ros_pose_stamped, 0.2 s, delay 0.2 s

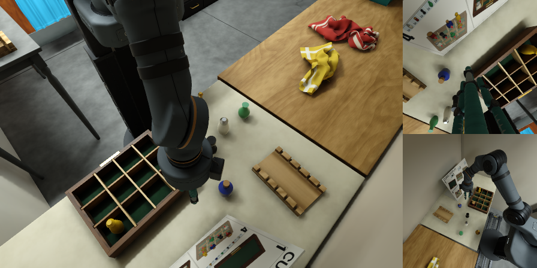R 600 -125 108, 0 0 -100, 14 -99 0, 37. Base. Camera 780 -206 672, -45 30 -84, 59 80 -3
pose: {position: {x: 0.5999, y: -0.1251, z: 0.1078}, orientation: {x: 0.997, y: 0.071, z: -0.001, w: 0.001}}
gripper: {position: 0.0369}
base: {forward: 0.0000, left: 0.0000, turn_left: 0.000}

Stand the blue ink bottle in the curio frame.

pose: {position: {x: 0.6249, y: -0.0427, z: 0.1001}, orientation: {x: 0.997, y: 0.072, z: 0.000, w: 0.000}}
base: {forward: -0.0001, left: 0.0000, turn_left: 0.000}
